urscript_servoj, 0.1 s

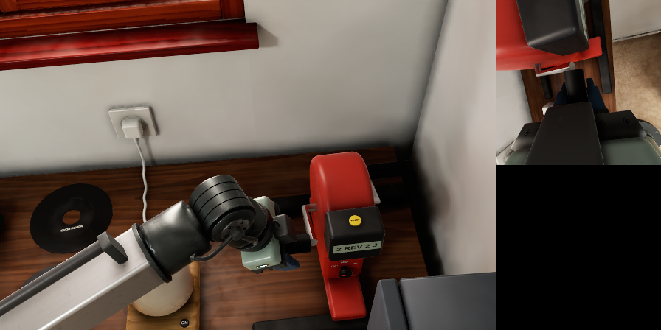R joints -26 102 207 207 2 -77 25, 936 430 194, 37 21 -91, 4 -98 -21, 33. Camera 912 -14 972, -3 62 -78, 100 -4 -7
servoj([-0.4452, 1.7817, 0.207, 0.207, 0.0300, -1.3456, 0.4404])
rq_move(167)

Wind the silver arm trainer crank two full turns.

servoj([-0.4762, 1.8239, 0.217, 0.217, 0.0206, -1.3848, 0.4696])
rq_move(178)
